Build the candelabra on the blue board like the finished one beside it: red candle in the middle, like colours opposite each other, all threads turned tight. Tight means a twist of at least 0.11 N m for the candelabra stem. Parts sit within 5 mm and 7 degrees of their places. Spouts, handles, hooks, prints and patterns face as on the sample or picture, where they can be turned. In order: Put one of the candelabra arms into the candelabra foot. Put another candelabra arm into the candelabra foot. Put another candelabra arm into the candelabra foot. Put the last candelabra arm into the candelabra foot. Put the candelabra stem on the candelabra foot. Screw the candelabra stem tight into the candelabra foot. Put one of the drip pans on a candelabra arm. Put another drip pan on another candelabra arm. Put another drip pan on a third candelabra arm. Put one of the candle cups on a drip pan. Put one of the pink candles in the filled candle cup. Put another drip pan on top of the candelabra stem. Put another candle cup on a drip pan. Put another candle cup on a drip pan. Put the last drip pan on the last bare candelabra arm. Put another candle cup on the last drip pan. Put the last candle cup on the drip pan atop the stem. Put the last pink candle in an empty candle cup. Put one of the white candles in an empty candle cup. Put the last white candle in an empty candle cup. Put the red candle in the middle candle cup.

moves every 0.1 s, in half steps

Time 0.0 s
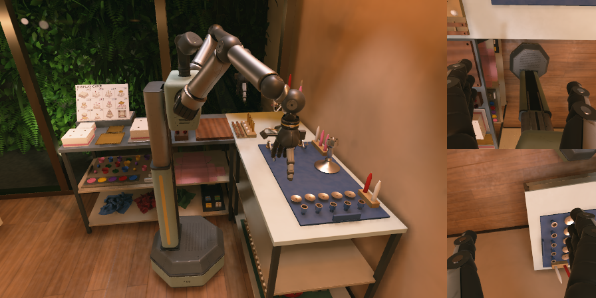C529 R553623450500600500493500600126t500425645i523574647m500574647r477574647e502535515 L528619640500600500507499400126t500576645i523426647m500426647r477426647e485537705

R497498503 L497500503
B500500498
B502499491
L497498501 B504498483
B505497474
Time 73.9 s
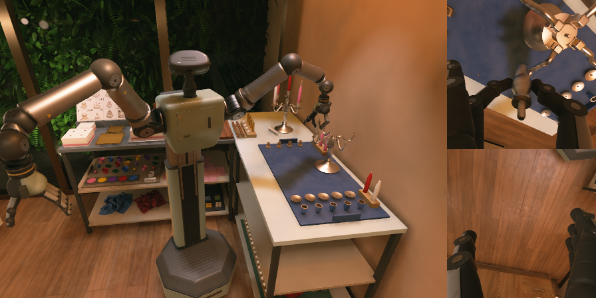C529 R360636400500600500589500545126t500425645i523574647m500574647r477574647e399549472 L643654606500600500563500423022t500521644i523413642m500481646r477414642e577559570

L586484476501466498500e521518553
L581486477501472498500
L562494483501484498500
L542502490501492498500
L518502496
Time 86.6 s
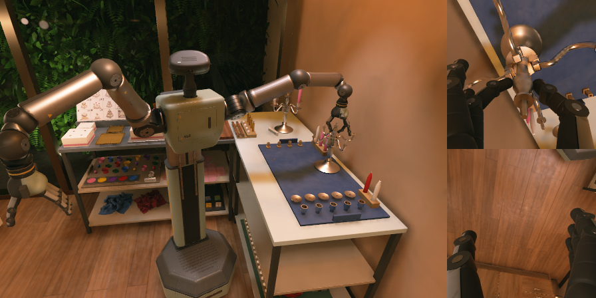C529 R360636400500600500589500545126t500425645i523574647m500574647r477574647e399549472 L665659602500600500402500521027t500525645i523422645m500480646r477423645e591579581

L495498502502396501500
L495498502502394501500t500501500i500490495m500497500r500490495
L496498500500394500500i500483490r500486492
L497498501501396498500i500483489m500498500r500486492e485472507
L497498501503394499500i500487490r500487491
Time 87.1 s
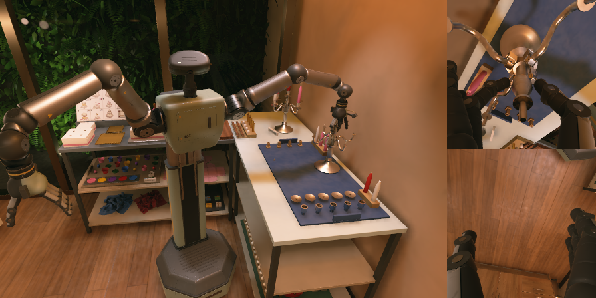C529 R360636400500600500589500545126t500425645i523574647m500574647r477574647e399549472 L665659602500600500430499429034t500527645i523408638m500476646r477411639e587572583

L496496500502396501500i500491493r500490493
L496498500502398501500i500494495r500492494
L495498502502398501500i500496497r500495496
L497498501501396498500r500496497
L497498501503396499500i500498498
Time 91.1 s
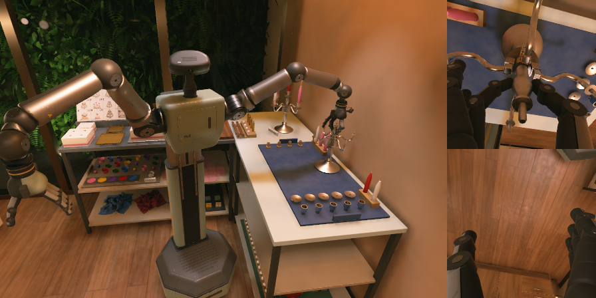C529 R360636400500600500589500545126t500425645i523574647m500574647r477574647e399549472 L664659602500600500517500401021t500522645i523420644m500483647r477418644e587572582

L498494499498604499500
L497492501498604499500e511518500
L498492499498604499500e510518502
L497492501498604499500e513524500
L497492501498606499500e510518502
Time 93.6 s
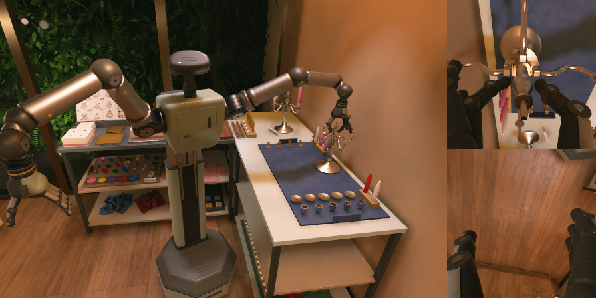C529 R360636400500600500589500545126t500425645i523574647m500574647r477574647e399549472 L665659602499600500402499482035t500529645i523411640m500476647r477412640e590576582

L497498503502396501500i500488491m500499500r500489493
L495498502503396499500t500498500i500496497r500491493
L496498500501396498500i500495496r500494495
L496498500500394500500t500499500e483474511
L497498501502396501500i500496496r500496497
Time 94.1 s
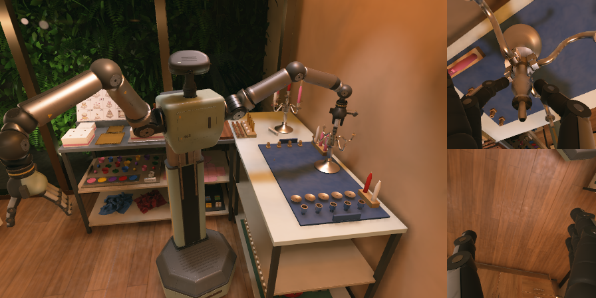C529 R360636400500600500589500545126t500425645i523574647m500574647r477574647e399549472 L664659602499600499464499407035t500527645i523401632m500475647r477399631e586570584

L497498501502398501500i500497497r500498498
L497498501503398499500i500497497
L496498500503396499500i500497498r500498498
L496498500502394501500
L496498499500394500500i500496497
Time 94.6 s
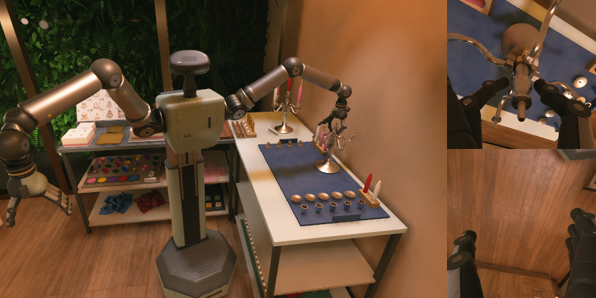C529 R360636400500600500589500545126t500425645i523574647m500574647r477574647e399549472 L664659602500600500558500419034t500527645i523400631m500475647r477399631e583566588

L497498501502396501500
L497498501502396501500i500499499
L498498499503396499500
L498498499503394499500e497502520
L498498499502396501500i500498498
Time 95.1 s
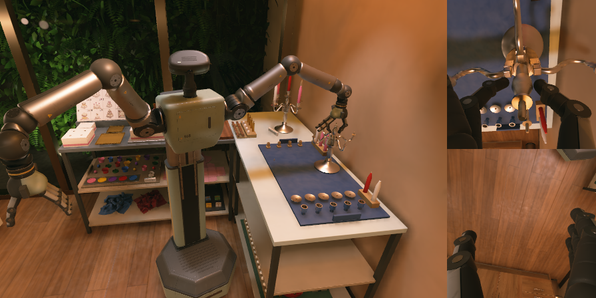C529 R360636400500600500589500545126t500425645i523574647m500574647r477574647e399549472 L664659602500600500600500505034t500527645i523399631m500475647r477399631e581565593

L496498499502396501500
L497498501502396501500
L497498501502396501500e504506506
L499498502502398501500e503502497
L499498502502396501500t500498500i500498498m500502500r500498498
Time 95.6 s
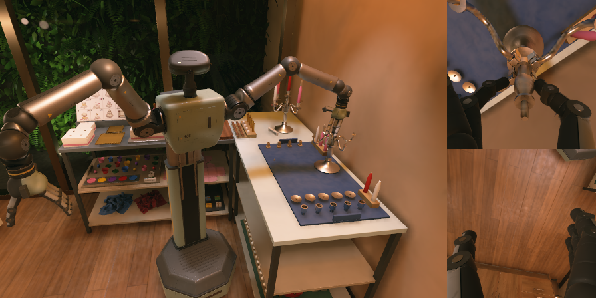C529 R360636400500600500589500545126t500425645i523574647m500574647r477574647e399549472 L664659602500600500550500587034t500527645i523399631m500475647r477399631e582566595

L497498501500394500500t500495500m500505500e502504501
L497498501500404500500t500492500m500508500
L497496501502438501500t500499500m500504500r500498498
Lt500497498i500499499m500504498r500499499
L496498499500498500500t500492496i500501501m500511495r500501501
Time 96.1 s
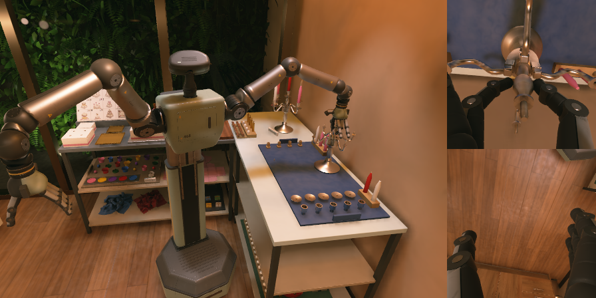C529 R360636400500600500589500545126t500425645i523574647m500574647r477574647e399549472 L664659602500600500485500599026t500525645i523400632m500481646r477400631e583567596

L496498499500508500500t500485495i500504503m500518492r500504504
L496496500498544499500i500506505r500507505
L496496500498584499500t500484495i500507505m500517493r500507505
L496496500499602497500i500507505r500507505
L496496500498606499500r500507504
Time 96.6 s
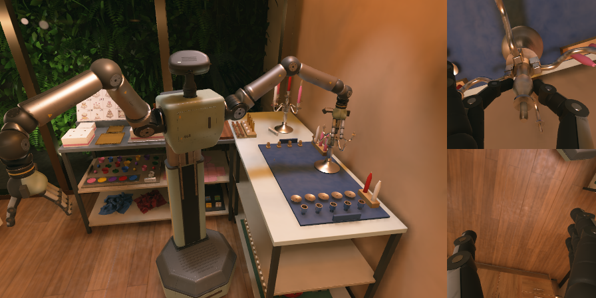C529 R360636400500600500589500545126t500425645i523574647m500574647r477574647e399549472 L664659602500600500536500593022t500523644i523408638m500483645r477408638e582566594

L496496500498606499500i500506504r500507504
L497496501498604499500r500506504
L497496501498604499500i500504502m500518493r500507504
L497496501498602499500
L497494501498604499500t500486495i500502501r500502501
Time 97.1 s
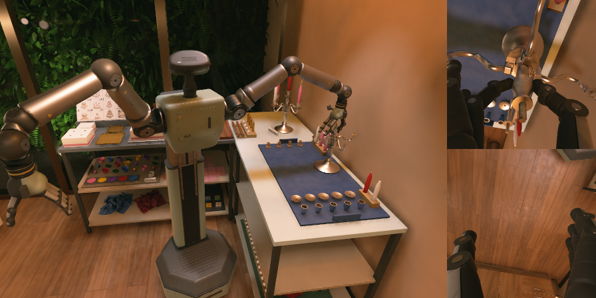C529 R360636400500600500589500545126t500425645i523574647m500574647r477574647e399549472 L664659602500600500598500520022t500522644i523415642m500482645r477419644e582565589

L497494501498604499500i500504502r500501500
L497494501498606499500
L497494501498606499500
L497494501498602499500i500503501r500503501
L497494501496604499500
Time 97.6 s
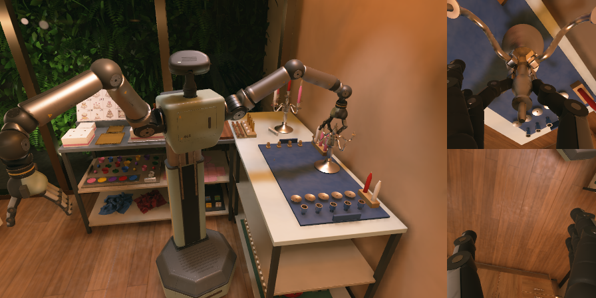C529 R361636400500600500589500545126t500425645i523574647m500574647r477574647e399549472 L664660602499600500570501428022t500522644i523419644m500482646r477420644e585568584

L497494501496604499500
L499494502498604499500i500502501
L500494500498602499500
L498494499498606499500
L497494501498604499500e510516497
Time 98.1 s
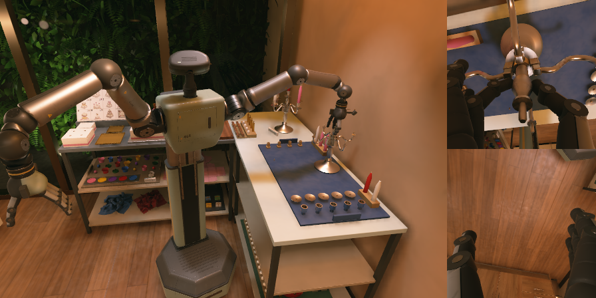C529 R360636400500600500589500545126t500425645i523574647m500574647r477574647e399549472 L664660602499600500477500403022t500522644i523422645m500482646r477422645e589575582

L497494501498604499500
L497492501498604499500
L498494499498604499500e508518501
L498494499498604499500e501502503
L497492501498606499500e501502503
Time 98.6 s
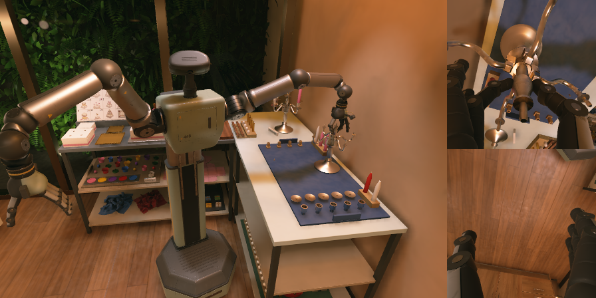C529 R360636400500600500589500545126t500425645i523574647m500574647r477574647e399549472 L664660602500600500406500466022t500522644i523422645m500482645r477422645e591579581

L497494501500604500500e504506500
L497494501500604500500
L497492501498604499500e506510502
L497494501498596499500e505510504
L497494501500558500500
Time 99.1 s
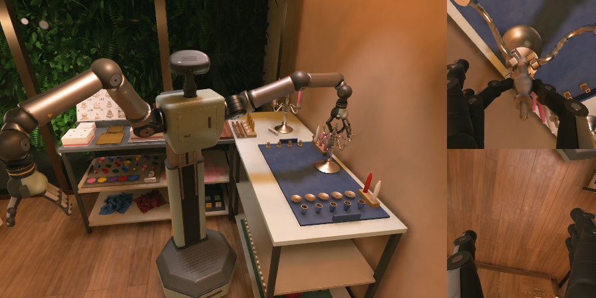C529 R360636400500600500589500545126t500425645i523574647m500574647r477574647e399549472 L664660602500600500419500559022t500522644i523422645m500482645r477422645e592582580

L497492501500520500500
hold
hold
L497494501500500500500t500489497m500514495
L497494501500502500500t500496499m500505498
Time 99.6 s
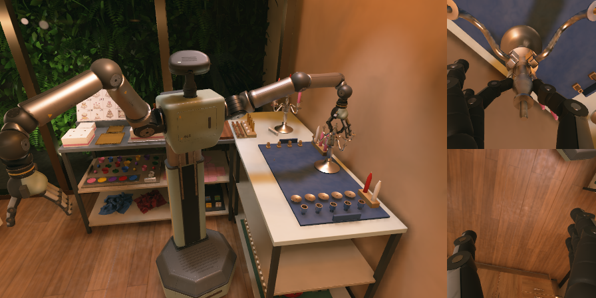C529 R360636400500600500589500545126t500425645i523574647m500574647r477574647e399549472 L664660602500600500426500567022t500522645i523422645m500482646r477422645e593582581

L497494501501502498500t500501500m500499500
L497494501501494498500
L497496501500454500500t500501500
L497498503500414500500m500499500
L497498503500394500500t500502500m500497500
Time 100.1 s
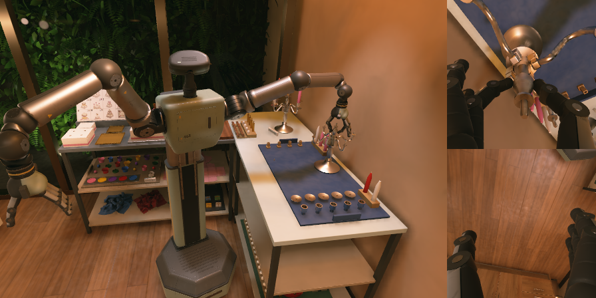C529 R360636400500600500589500545126t500425645i523574647m500574647r477574647e399549472 L665659602500600500409500540026t500525645i523422645m500481646r477422645e592580581

L496498500502392501500
L496500500502392501500
L496498500500394500500i500493496m500498500r500493497
L497498501500392500500i500486492m500498501r500486492e483470506
L497498503502394501500i500484490m500498501r500486492
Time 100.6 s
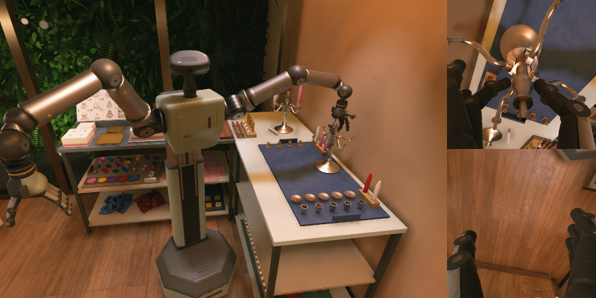C529 R360636400500600500589500545126t500425645i523574647m500574647r477574647e399549472 L665659602499600500418499443032t500526645i523416642m500477646r477416642e588573583

L495498502502394501500i500487491m500498500r500487491
L496498500503394499500i500490493r500489492
L496498500503394499500m500499500r500491494
L496498500503396499500i500495497
L497498501500394500500i500496497r500496497
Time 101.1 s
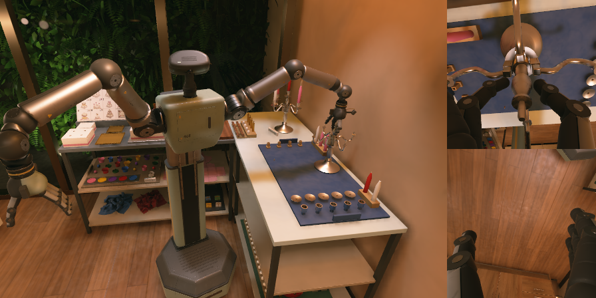C529 R360636400500600500589500545126t500425645i523574647m500574647r477574647e399549472 L664659602499600500505500400034t500526645i523400632m500475647r477399631e585568585

L497498501500392500500
L496500500502394501500i500499499
L498498499502394501500i500498498
L498498499503394499500
L496498499503394499500e493494519
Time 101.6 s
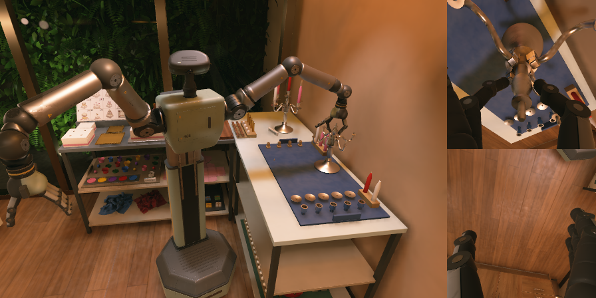C529 R360636400500600500589500545126t500425645i523574647m500574647r477574647e399549472 L664660602500600500588500452034t500526645i523399631m500475647r477397629e582565589

L496496499502394501500
L497498501502394501500
L499500502502394501500
L497498501502396501500
L498498499502394501500
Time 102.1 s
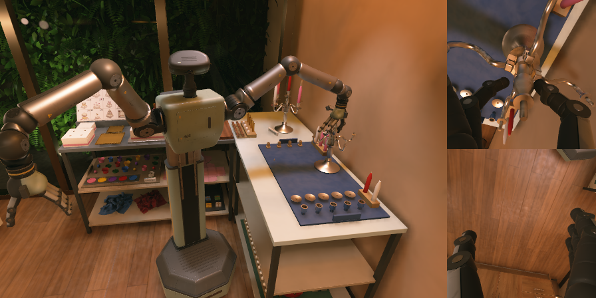C529 R360636400500600500589500545126t500425645i523574647m500574647r477574647e399549472 L664659602500600500586500550034t500526645i523399631m500475647r477397629e582566595

L498498499502394501500e502506505
L497498501502396501500e503504499
L499496502502394501500e501502496
L497498501502392501500
L497498501502394501500t500498500i500498498m500502500e503504499
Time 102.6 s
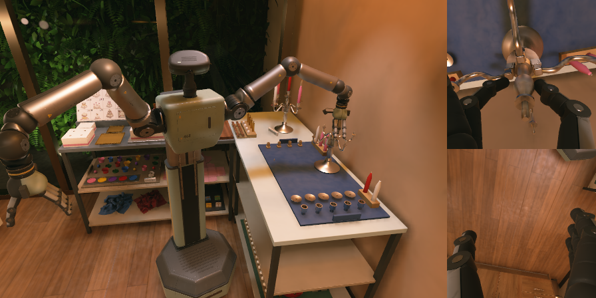C529 R360636400500600500589500545126t500425645i523574647m500574647r477574647e399549472 L664659602500600500503500600034t500527645i523399631m500475647r477397629e582567596

L499498502501394498500t500495500m500505500
L499498502501402498500t500499500m500508500e501500498
L497498501500440500500t500501500i500498498m500505500
Lm500505500
L498496499500496500500t500498499m500501499
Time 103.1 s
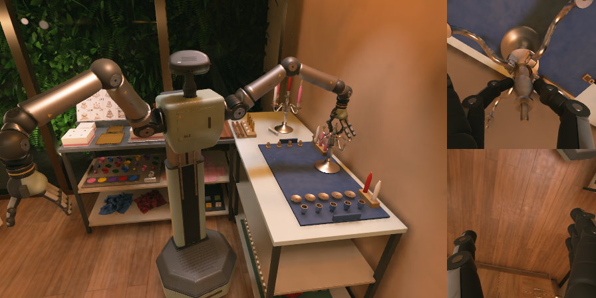C529 R360636400500600500589500545126t500425645i523574647m500574647r477574647e399549472 L664659602500600500439500579027t500526645i523400631m500482647r477397629e582567596

L497498501500506500500t500492498i500499499m500509497r500502501
L497498503500546500500t500486496i500502502m500517493r500505504
L497496503498586499500t500484495i500505504m500521491r500506505
L497496501498600499500i500507505r500506505
L497496501498604499500t500485495i500507505m500521491r500506505
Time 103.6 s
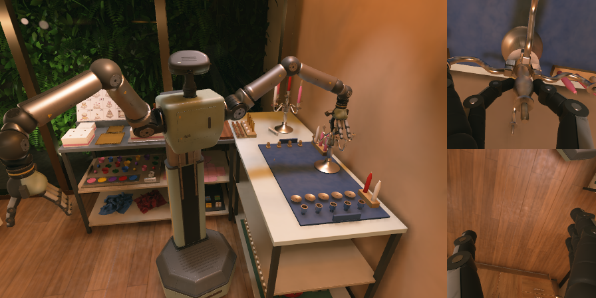C529 R360636400500600500589500545126t500425645i523574647m500574647r477574647e399549472 L664659602500600500488500599022t500523645i523405636m500484646r477403634e582566593

L497496501498604499500i500507505r500507505
L499496502498604499500i500507504r500507505
L499496502498606499500i500507504r500507504
L499496502499606497500i500505503r500507504
L500496500497604497500i500506503
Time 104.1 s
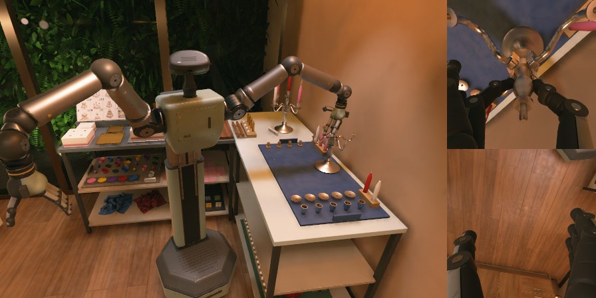C529 R360636400500600500589500545126t500425645i523574647m500574647r477574647e399549472 L664660602500600501577500564021t500523645i523415642m500484646r477414641e582565588

L500496500498604499500r500506503
L500496500498606499500
L500494500498606499500i500503501r500505502
L500494500498604499500
L500494500498604499500i500502501m500522490r500503501
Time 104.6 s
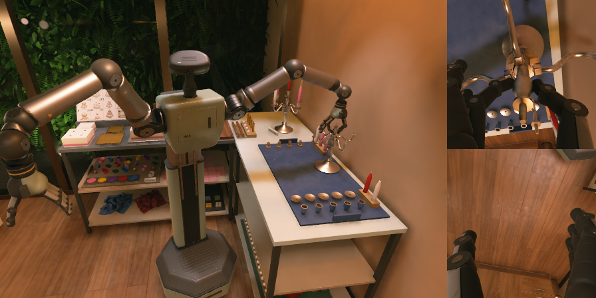C529 R361636400500600500589500545126t500425645i523574647m500574647r477574647e399549472 L664660602500600500596500470021t500522645i523421645m500483646r477421644e585568584

L498494499498604499500
L498494499498604499500
L498494499498604499500
L498494499498606499500e512520496
L498494499498604499500
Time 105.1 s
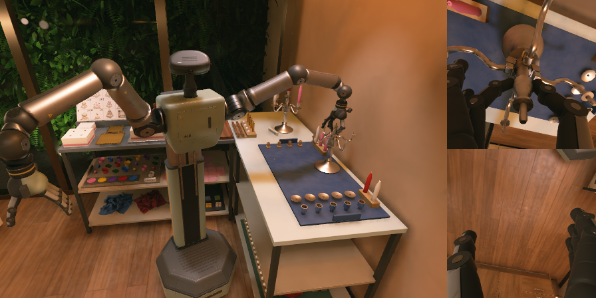C529 R361636400500600500589500545126t500425645i523574647m500574647r477574647e399549472 L664660602499600500527501404021t500522645i523422645m500483646r477422645e589574582

L498494499498606499500
L496492499498604499500e511522500
L496492499498604499500e507514503
L496494500498604499500e503506503
L496494500498604499500e501500503
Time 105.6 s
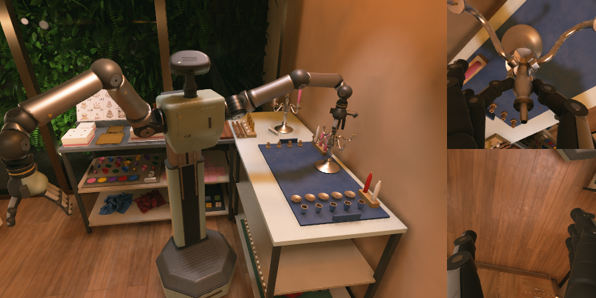C529 R361636400500600500589500545126t500425645i523574647m500574647r477574647e399549472 L665660602500600500433500426021t500523645i523422645m500484646r477422645e591579581

L496492500498604499500e500500504
L496494500500606500500e501500503
L496494500500604500500e502504501
L495492502500598500500e506508502
L497494503500562500500e505506504
